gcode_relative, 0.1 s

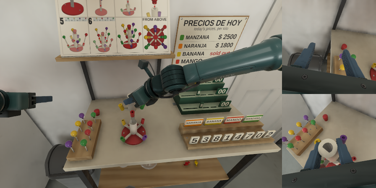R 487 5 214, 48 58 -66, 76 -65 -1, 33. L 485 335 238, 82 -8 -57, -10 -100 0, 60. Base. Head -5 35. Camera 117 -7 498, 81 -7 -58, -8 -100 0

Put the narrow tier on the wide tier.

T1 G91 G1 X0.6 Y0.3 Z-4.2 A0.0 B0.0 C0.0 S25.3
